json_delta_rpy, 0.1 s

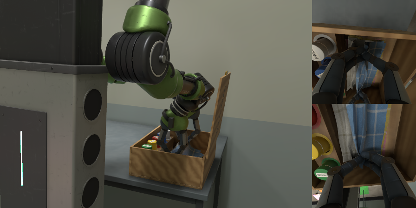R 285 -185 874, 0 -2 -100, 3 -100 2, 0, tips 0 -10 142, 12 2 144, -12 2 145. L 476 -178 874, 0 -1 -100, 3 -100 1, 0, tips 0 6 141, 12 -7 145, -12 -5 145. Base. Camera -561 -433 1200, 92 34 -18, 36 -93 5

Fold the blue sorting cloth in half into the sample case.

{"right": {"grip": 0.07, "thumb": {"thumb_x": 0.0, "thumb_y": -10.6, "thumb_z": 4.1}, "index": {"index_x": 0.0, "index_y": 12.0, "index_z": 3.1}, "middle": {"middle_x": 0.0, "middle_y": 12.5, "middle_z": 3.0}}, "left": {"grip": 0.06, "thumb": {"thumb_x": 0.0, "thumb_y": 11.5, "thumb_z": 4.0}, "index": {"index_x": 0.0, "index_y": -11.6, "index_z": 3.0}, "middle": {"middle_x": 0.0, "middle_y": -11.0, "middle_z": 3.0}}}
